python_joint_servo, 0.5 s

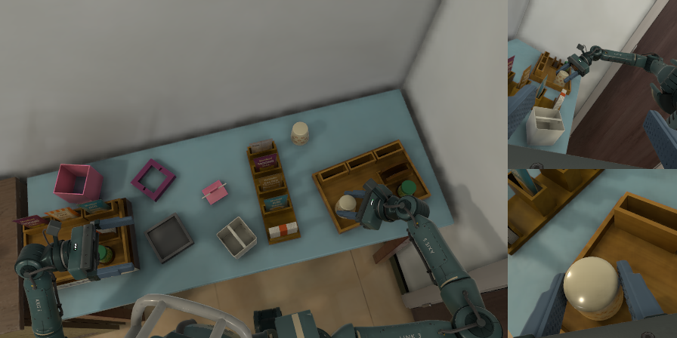R joints 90 100 -112 101 -46 48 -78, 382 -434 58, 43 56 -71, 79 -61 0, 50. L joints 22 30 0 123 -65 79 -19, 356 103 288, -3 -100 -7, -95 1 32, 110. Torso joints 398. Base. Camera 89 -195 1236, 36 -1 -93, -23 -97 -7
right.servo_j([1.572, 1.749, -1.955, 1.759, -0.808, 0.830, -1.360])
right.gripper.move(0.050)
left.servo_j([0.392, 0.524, 0.005, 2.154, -1.136, 1.371, -0.332])
left.gripper.move(0.110)
torso.move(0.398)
base.move(0.000, 0.000, 0.000)

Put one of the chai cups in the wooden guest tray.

right.servo_j([1.571, 1.747, -1.958, 1.756, -0.805, 0.827, -1.364])
right.gripper.move(0.063)
